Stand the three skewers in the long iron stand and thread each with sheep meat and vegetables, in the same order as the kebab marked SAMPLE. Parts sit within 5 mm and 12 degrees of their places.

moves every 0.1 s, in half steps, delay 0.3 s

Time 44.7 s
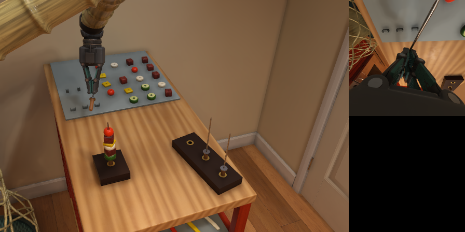C537 R441675522499594467600500498003e470554444

R577488454533520494500
R577488454533520494500
R577488454531520493500
R577490454532520491500
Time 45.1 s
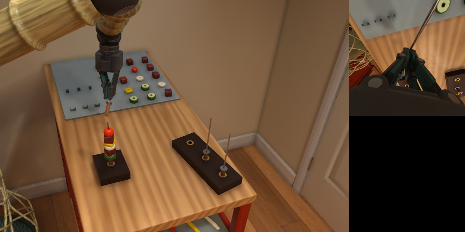C537 R460671510499600495598500481003e474553414

R577490454532520489500
R577492454533520488500
R579494455531520487500
R579496455529520486500
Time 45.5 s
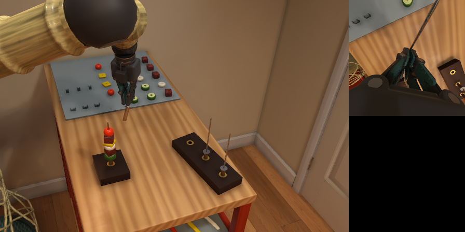C537 R474670502505599515595500468003e473557385

R580496453530520484500
R580496453531520482500
R578500452529520482500e475558408
R580504453527522481500e476566415
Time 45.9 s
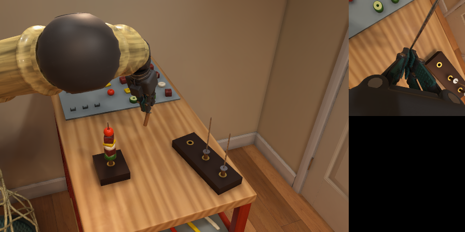C537 R492668492518592536589500455003e468565362

R579508455527522481500
R576514457525520480500
R566518460523518481500
R546520473517512485500
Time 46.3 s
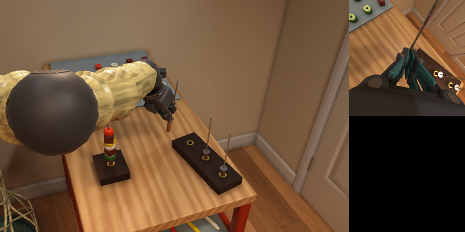C537 R509669481536579550581500442003e463578344

R525518486511508489500
R512510496
hold
hold
